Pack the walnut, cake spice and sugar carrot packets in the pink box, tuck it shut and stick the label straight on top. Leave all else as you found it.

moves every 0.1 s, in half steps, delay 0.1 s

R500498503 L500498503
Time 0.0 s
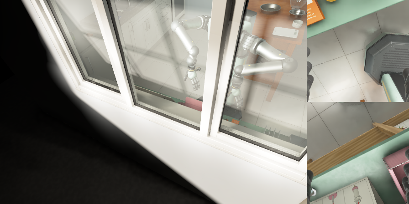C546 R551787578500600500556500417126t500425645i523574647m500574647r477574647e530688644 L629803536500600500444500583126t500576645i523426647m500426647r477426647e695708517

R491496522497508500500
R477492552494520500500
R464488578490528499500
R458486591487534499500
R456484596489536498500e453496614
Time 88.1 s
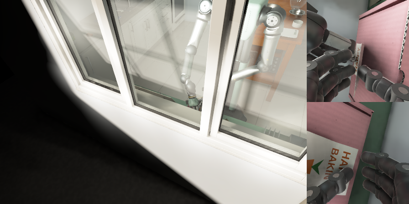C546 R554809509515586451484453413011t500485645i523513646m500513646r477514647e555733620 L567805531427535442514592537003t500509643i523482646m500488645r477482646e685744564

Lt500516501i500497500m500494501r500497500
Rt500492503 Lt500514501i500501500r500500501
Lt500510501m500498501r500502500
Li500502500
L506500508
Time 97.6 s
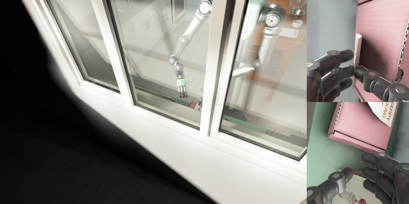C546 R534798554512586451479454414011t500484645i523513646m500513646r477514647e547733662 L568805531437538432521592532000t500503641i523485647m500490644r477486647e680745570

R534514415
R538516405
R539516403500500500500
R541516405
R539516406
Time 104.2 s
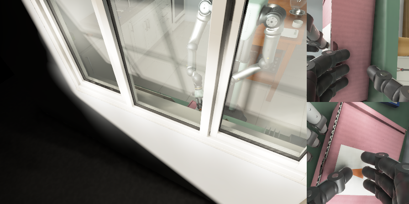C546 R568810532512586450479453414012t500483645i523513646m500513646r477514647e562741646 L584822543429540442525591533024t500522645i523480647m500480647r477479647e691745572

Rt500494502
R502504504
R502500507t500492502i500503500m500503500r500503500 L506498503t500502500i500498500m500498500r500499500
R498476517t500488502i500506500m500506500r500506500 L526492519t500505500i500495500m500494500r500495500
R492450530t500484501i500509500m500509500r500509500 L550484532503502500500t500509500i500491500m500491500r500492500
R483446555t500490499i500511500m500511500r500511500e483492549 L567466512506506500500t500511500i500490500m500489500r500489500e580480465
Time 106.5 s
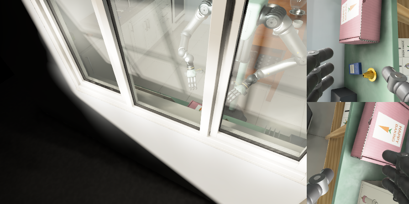C546 R556790571512586451479454414069t500456645i523542646m500542646r477543647e552730682 L622798535423549459532585542069t500544645i523457647m500458647r477457647e735719545

hold
hold
hold
hold
hold
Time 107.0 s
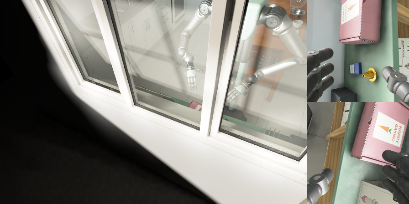C546 R556790571512586451479454414069t500456645i523542646m500542646r477543647e552730682 L622798535423549459532585542069t500544645i523457647m500458647r477457647e735719545

hold
hold
hold
hold
hold
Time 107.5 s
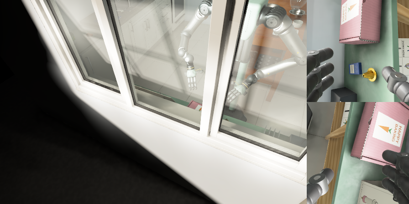C546 R556790571512586451479454414069t500456645i523542646m500542646r477543647e552730682 L622798535423549459532585542069t500544645i523457647m500458647r477457647e735719545

done
